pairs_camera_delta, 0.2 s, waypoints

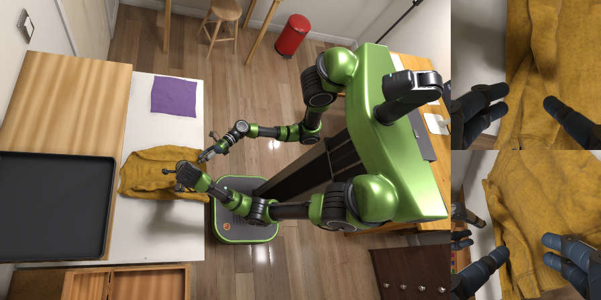R -112 47 1248, -80 55 22, 6 -29 95, 34, tips 0 -26 146, 12 25 146, -12 25 147. L -208 149 1168, -32 53 79, -8 -84 54, 36, tips 0 27 146, 12 -26 147, -12 -26 147. Base. Camera 2041, 25 -39 -89

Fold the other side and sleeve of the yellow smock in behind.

R: position x=+20 y=+2 z=+16 rotation rx=-0.6 ry=+0.3 rz=+4.1 grip=-1 thumb thumb_x=+0 thumb_y=+0 thumb_z=+0 index index_x=+0 index_y=+0 index_z=+0 middle middle_x=+0 middle_y=+0 middle_z=+0 | L: position x=-37 y=-31 z=+5 rotation rx=+2.5 ry=+0.0 rz=+0.7 grip=+1 thumb thumb_x=+0 thumb_y=+0 thumb_z=+0 index index_x=+0 index_y=+0 index_z=+0 middle middle_x=+0 middle_y=+0 middle_z=+0 | base forward=+0 left=+0 turn_left=+0.0
